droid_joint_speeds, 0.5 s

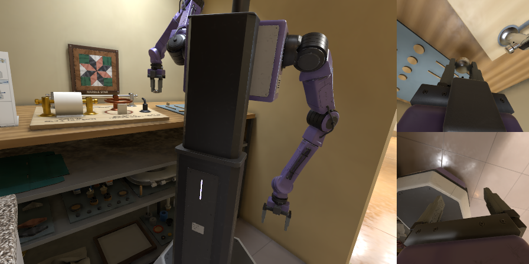R joints 38 23 40 63 -147 -25 118, 199 -242 420, 0 0 -100, 0 -100 0, 94. L joints 145 5 -57 118 53 -53 119, 302 542 974, 1 -1 -100, -14 99 -1, 37. Torso joints 761. Base. Camera -738 -235 1082, 88 40 -27, 43 -90 7

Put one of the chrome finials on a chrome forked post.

[-0.01, -0.01, 0.00, -0.02, 0.00, 0.01, 0.00, 0.00, -0.15, 0.33, -0.40, -0.31, 0.21, -0.28, 0.89, 1.00, 0.002, 0.000, 0.000, 0.000]
